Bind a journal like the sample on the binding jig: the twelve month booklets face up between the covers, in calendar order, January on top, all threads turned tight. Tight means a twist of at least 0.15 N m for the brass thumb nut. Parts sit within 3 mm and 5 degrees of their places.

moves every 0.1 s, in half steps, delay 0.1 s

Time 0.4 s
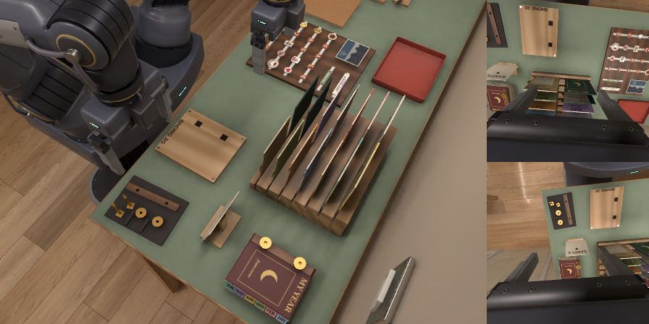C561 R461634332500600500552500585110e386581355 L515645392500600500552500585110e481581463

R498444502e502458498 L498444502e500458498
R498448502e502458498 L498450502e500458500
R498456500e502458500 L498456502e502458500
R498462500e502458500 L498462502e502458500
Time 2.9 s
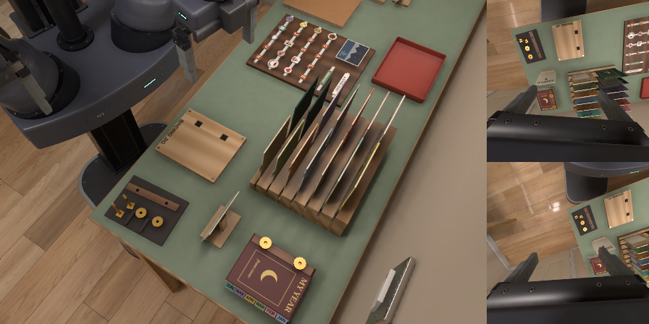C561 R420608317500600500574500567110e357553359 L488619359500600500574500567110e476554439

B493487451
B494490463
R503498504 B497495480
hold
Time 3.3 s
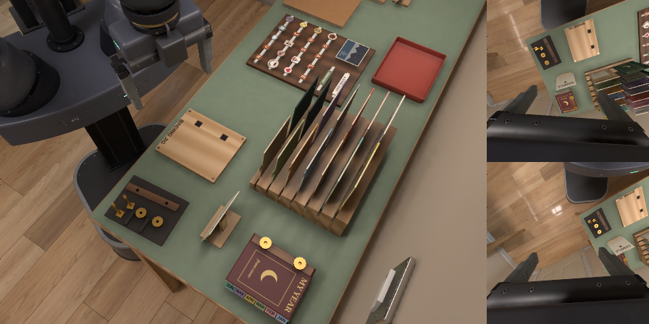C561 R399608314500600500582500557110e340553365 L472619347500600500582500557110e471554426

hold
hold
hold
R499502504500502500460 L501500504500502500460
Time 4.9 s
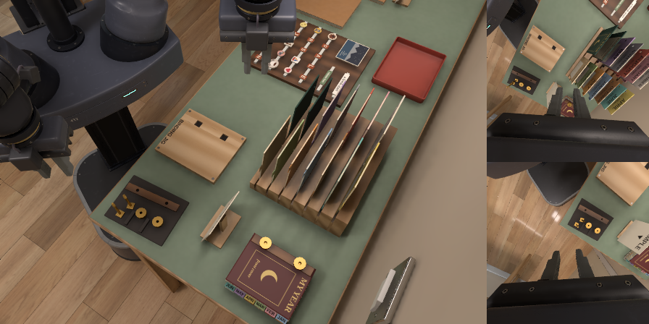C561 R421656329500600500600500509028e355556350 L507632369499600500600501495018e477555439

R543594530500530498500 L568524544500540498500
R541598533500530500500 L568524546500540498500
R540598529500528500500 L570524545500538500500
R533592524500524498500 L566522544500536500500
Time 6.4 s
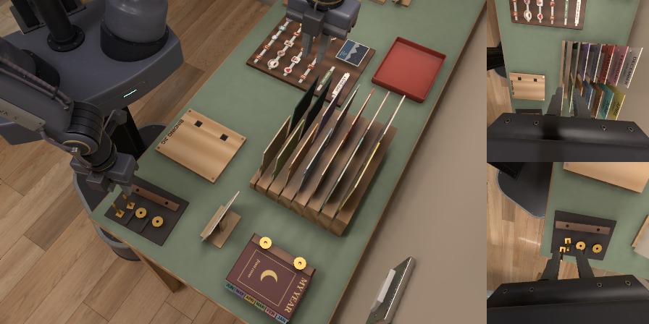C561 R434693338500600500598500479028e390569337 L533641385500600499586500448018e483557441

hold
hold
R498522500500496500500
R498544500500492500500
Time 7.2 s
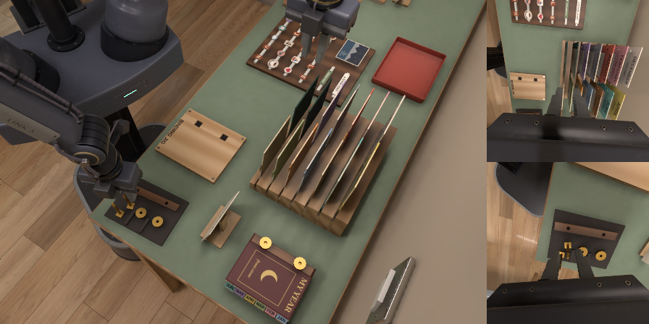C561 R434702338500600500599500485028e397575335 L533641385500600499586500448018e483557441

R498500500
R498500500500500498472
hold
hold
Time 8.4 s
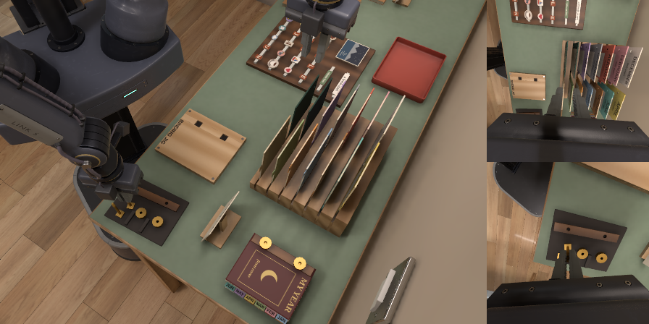C561 R434703338500600500599500486005e398575335 L532641385500600499586500448018e483557441

R530456529504480499500
R547480544506470499500
R557496552506464499500
R559498554506462497500e534524495
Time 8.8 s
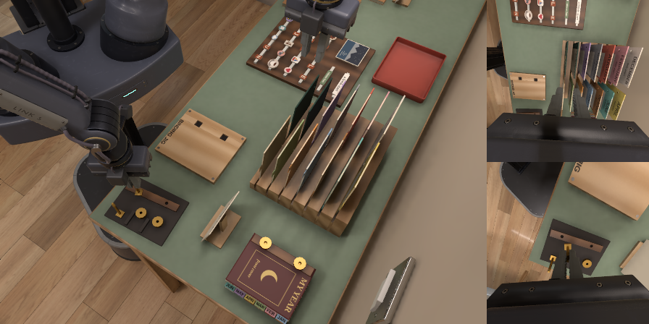C561 R441696345500600503600499502005e396573336 L532641385500600499586500448018e483557441

R560498555506462497500e533528493
R559498554506462497500
R557498552506462497500
R557496552506462497500
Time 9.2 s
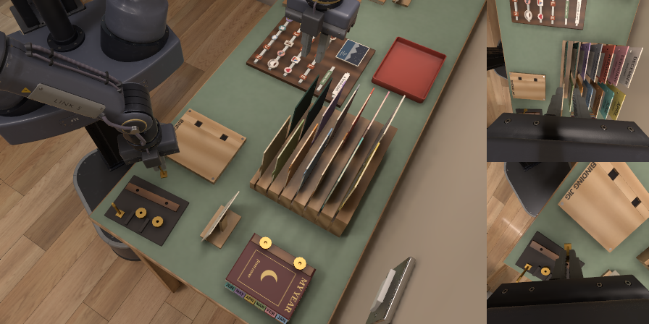C561 R454696356501600507596497529005e403578336 L532641385500600499586500448018e483557441

R557498552506464497500
R557498552506464497500
R557498552506462497500
R557498552506462497500
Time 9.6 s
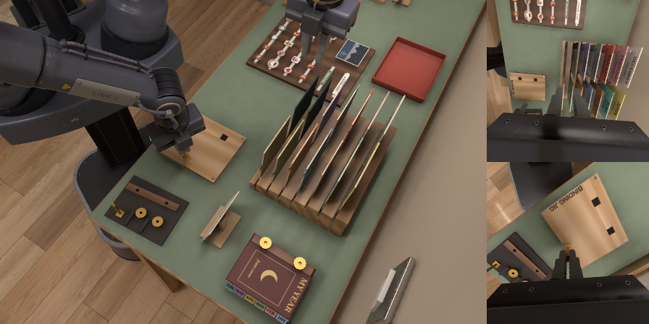C561 R467696367500599511584494554005e412584337 L533641385500600499586500448018e483557441

R557498552506462497500e542544508
R557498552506464499500
R557498550506464497500
R552500549506466497500
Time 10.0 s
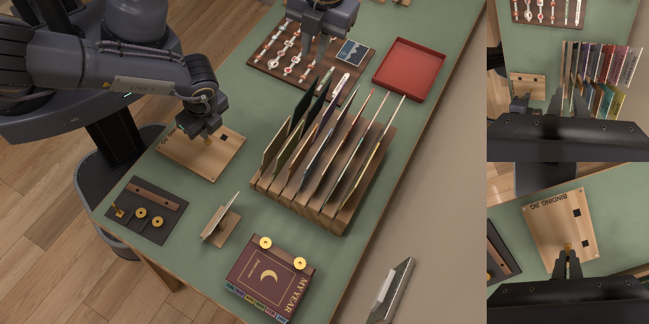C561 R479696378497599515566491574005e421593340 L533641385500600499586500448018e483557441

R538512537504474497500
R523524524504482499500
R508518509
hold
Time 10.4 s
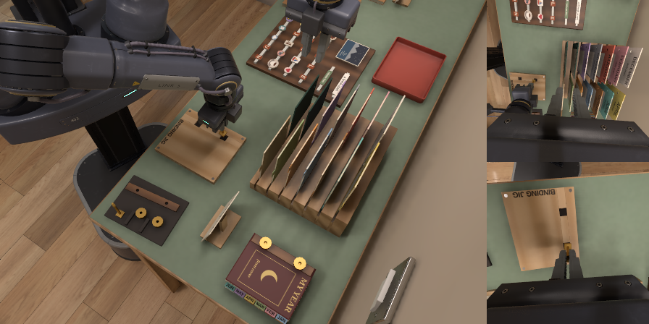C561 R486699385495598517553488584005e428600344 L533641385500600499586500448018e483557441

R498498500500500498500
hold
hold
R498502500500496498500
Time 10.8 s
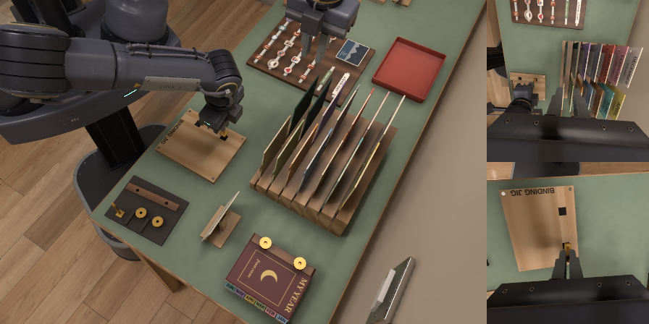C561 R487699385496598517552488584005e429601344 L532641385500600499586500448018e483557441

R496508501499492496500
R496510501499492496500
R496508501500494498500
R498504500500496498500
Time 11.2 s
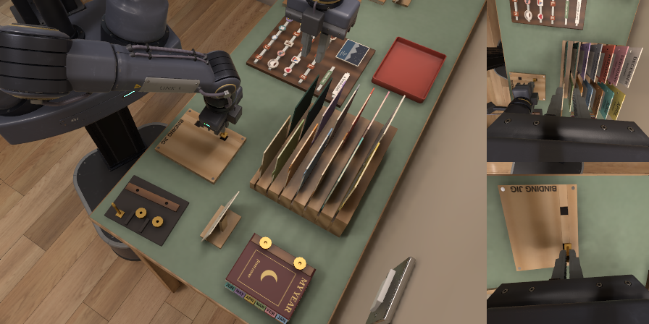C561 R487701385497599516548487587005e429602344 L533641385500600499586500448018e483557441

R498504498
R499502494
R500500490
R500500492
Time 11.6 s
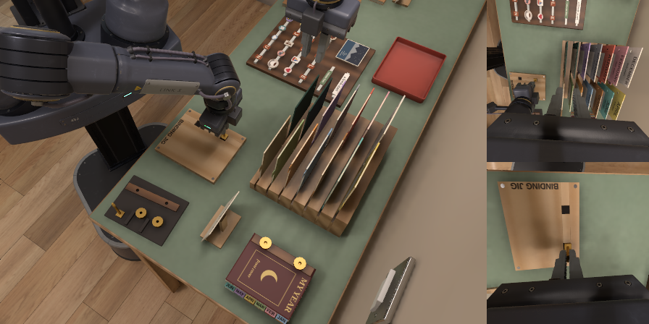C561 R487702384498599516547487587005e429602344 L533641385500600499586500448018e483557441

R500502498498500498500
R498504502489500498500
R495502507481500496500
R496502511476500494500
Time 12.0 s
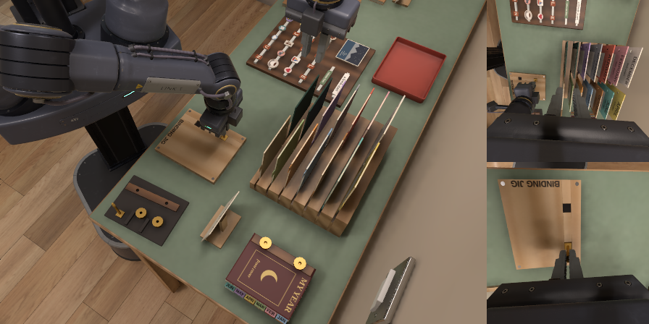C561 R487703384498599512547490588005e429602345 L533641385500600499586500448018e483557441

R494500511476500494500
R495498507485500497500
hold
hold
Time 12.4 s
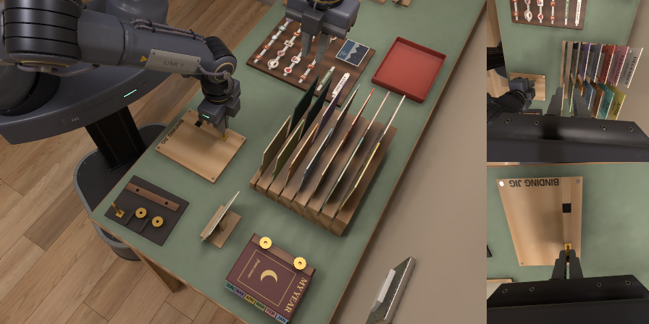C561 R486703385501600499547500588005e432597354 L533641385500600499586500448018e483557441

hold
hold
R496500503
R497500505
hold
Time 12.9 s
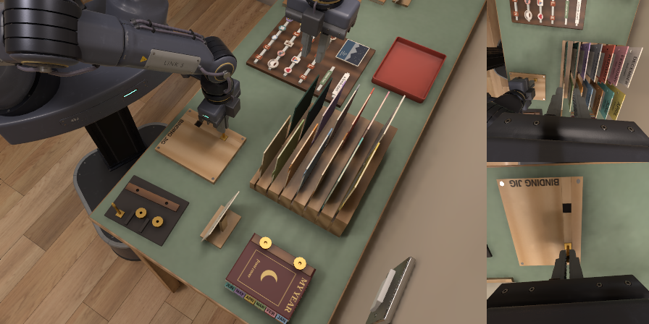C561 R486703385501600499547500588005e432597354 L533641385500600499586500448018e483557441

hold
hold
R496500501500500500523
hold
R496498501
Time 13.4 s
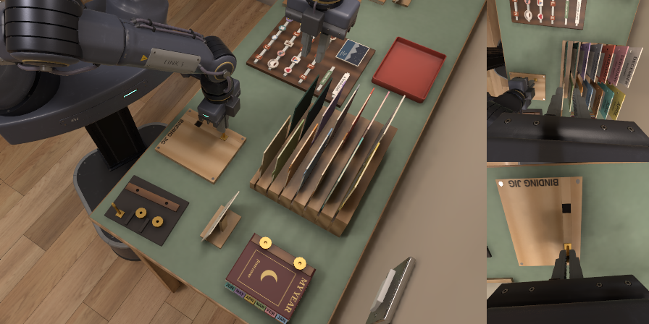C561 R486703386501600498547501589005e432597355 L533641385500600499586500448018e483557441

hold
hold
hold
R496482499e494498489
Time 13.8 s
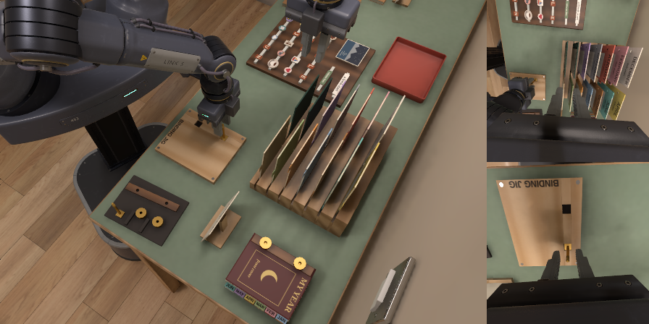C561 R486703386501600499547501588028e432597355 L533641385500600499586500448018e483557441

R493450497e481478487
R476436482
R447448457
R424470433
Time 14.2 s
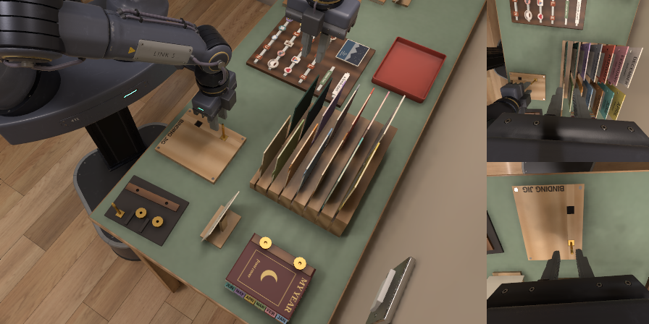C561 R483694383501600499547500589028e428592352 L533641385500600499586500448018e483558441

R411484422
R412494424e431470440
R409496422500500502500e427474441
R409498422
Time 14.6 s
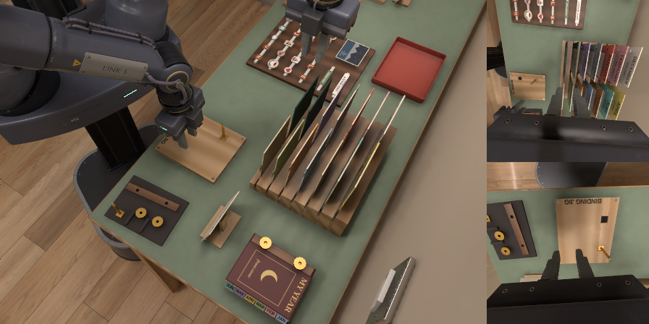C561 R466691368502600499547500589028e414583341 L532641385500600499586500448018e483557441

R407498420
R409496422
R412496424
R412496424500500502500
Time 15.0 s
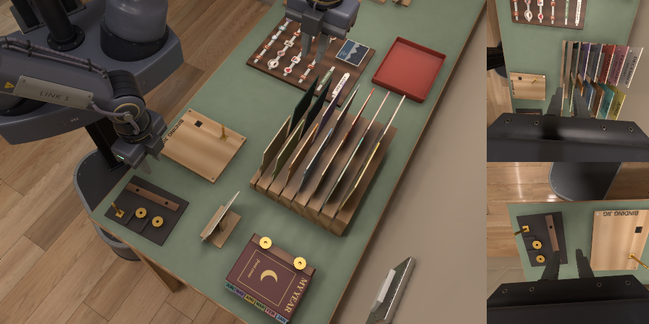C561 R448690351501600499546500589028e397577332 L532641385500600499586500448018e483557441

R409496422e409490471
R419502432
R442512452
R466514472
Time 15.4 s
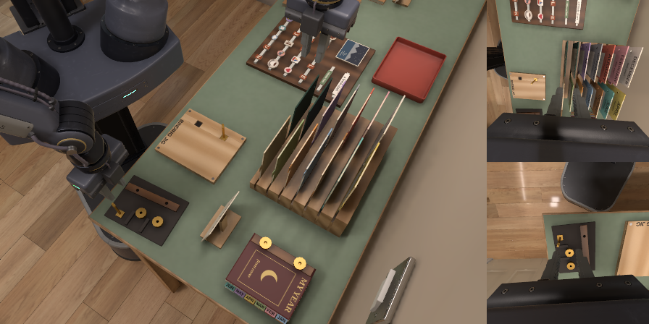C561 R431691336501600500546500589028e379574326 L532641385500600499586500448018e483558441

hold
hold
hold
hold
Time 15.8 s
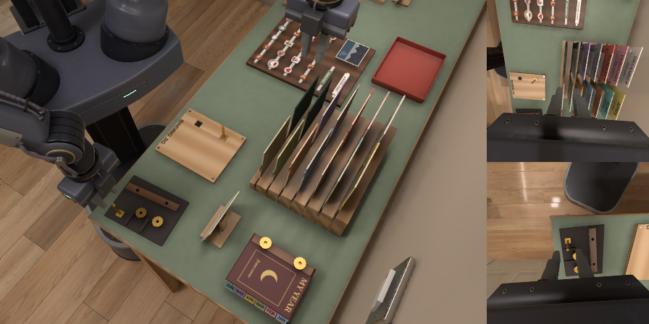C561 R428692333500600500546500589028e377575325 L532641385500600499586500448018e483558441

hold
R500500500
hold
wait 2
R498522500500496500500
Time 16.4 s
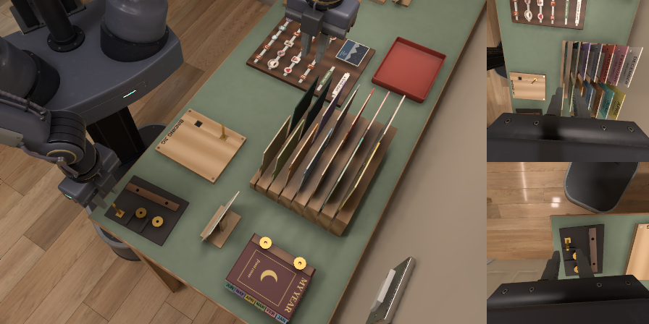C561 R428692333500600499546500589028e377575325 L532641385500600499586500448018e483558441

R498546500500492500500
R500554500502492500500
R500546500500494500500
R498528500500496500500
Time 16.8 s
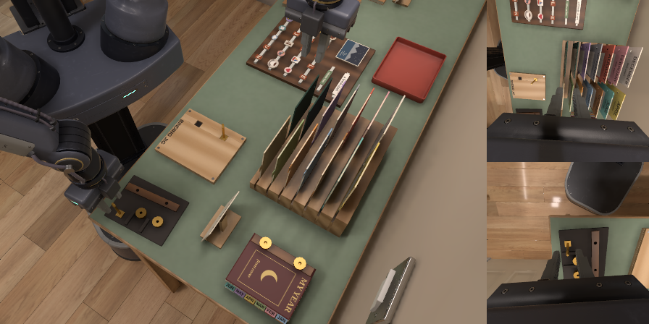C561 R428700333500600500543500590028e381579322 L532641385500600499586500448018e483558441

R498510502
hold
R496498501500500500472
hold
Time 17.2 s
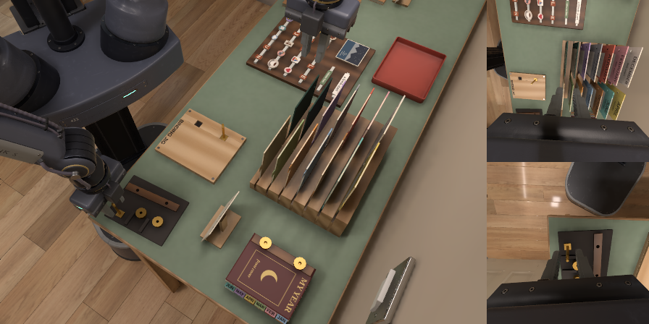C561 R428704333500600500541500591028e384582321 L532641385500600499586500448018e483558441

hold
hold
hold
hold
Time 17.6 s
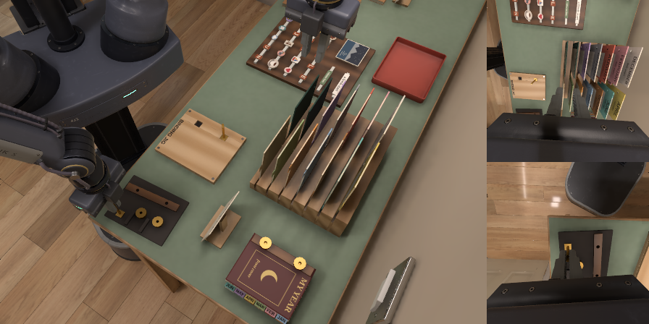C561 R428704333500600500541500591005e384582321 L532641385500600499586500448018e483558441

R500494502
R504472507
R510452518
R530458547502502502500
R550478576506504501500e543502514
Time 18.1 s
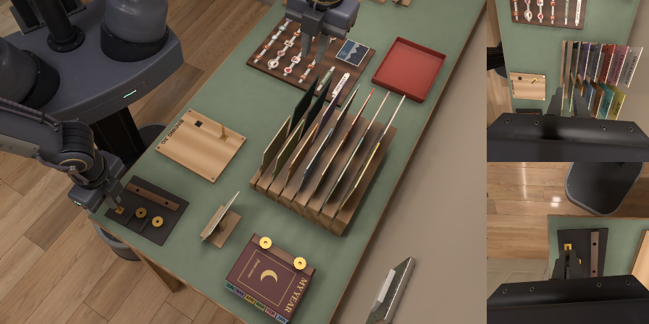C561 R429699335500600500541500591005e382579323 L532641385500600499586500448018e483558441

R559494590509506502500e564514514
R561498594509506502500e569516519
R561498594506506501500e570516525
R561498594506506501500
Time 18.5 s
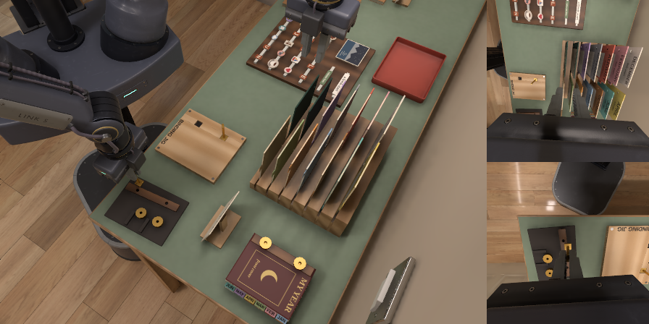C561 R441696352498600505545496589005e393580327 L532641385500600500586500448018e483557441

R559498592509504502500
R561498594509504502500
R559498592508506500500
R559496590508506500500
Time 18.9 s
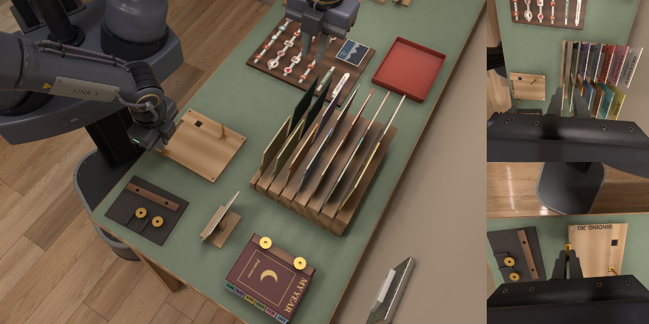C561 R454696371496599510548493587005e408584334 L533641385500600499586500448018e483557441

R559496592508506500500
R556500587506504501500e555530540
R541512563504502499500
R524524538504502499500
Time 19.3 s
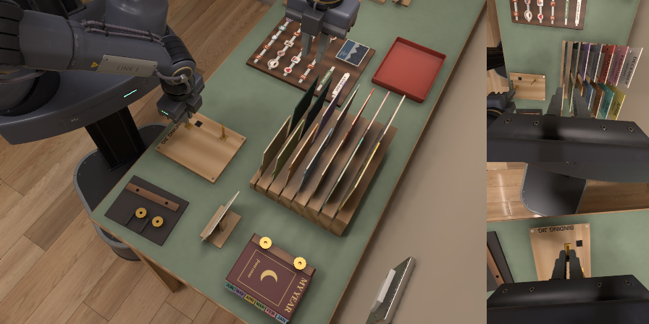C561 R466696390496599515551489585005e420588343 L533641385500600499586500448018e483557441

R507518515502502500500
R501508504
hold
hold
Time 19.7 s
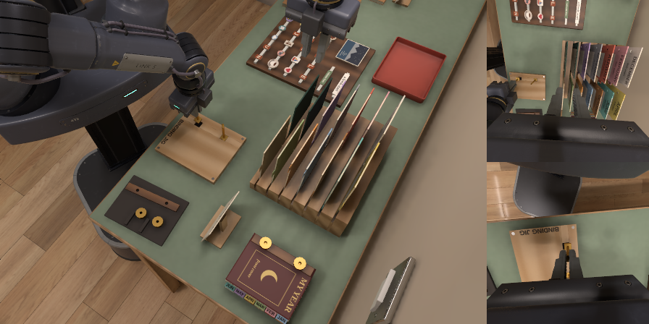C561 R470699395496598517552488584005e425592346 L533641385500600499586500448018e483557441

hold
hold
hold
R496498501
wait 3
R498504498502496500500
R498512498502494502500
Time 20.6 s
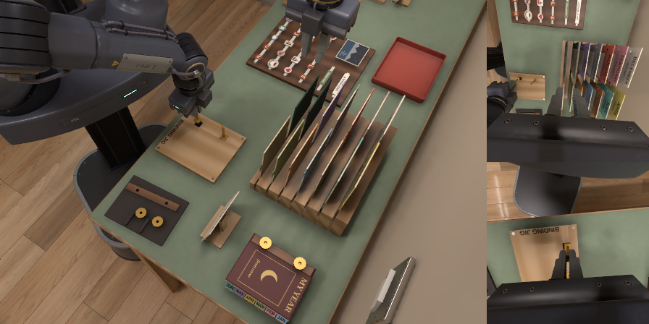C561 R469699395496599517552488584005e425592346 L533641385500600499586500448018e483557441

R498512498
R498508498500498500500
R499502494
R500502492
